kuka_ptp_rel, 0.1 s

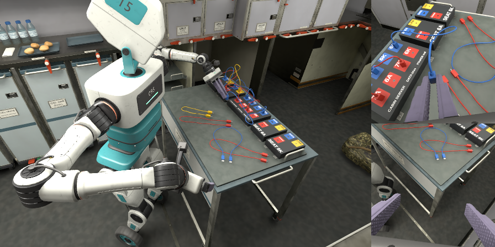R joints 128 72 -124 107 -46 67 120, 429 -228 1068, 6 62 -78, 99 -10 0, 128. L joints 106 126 -108 124 -88 49 -19, 365 484 972, 67 -16 -72, -24 -97 0, 13. Torso joints 384. Base. Camera 584 -690 1728, -29 71 -64, 92 39 1

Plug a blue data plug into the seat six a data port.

L: PTP_REL {A1 -0.01, A2 0.00, A3 0.02, A4 0.04, A5 -0.03, A6 0.01, A7 0.05}
L: GRIP(0.0)
SET_base({forward 0.0, left 0.0, turn_left -1.11})
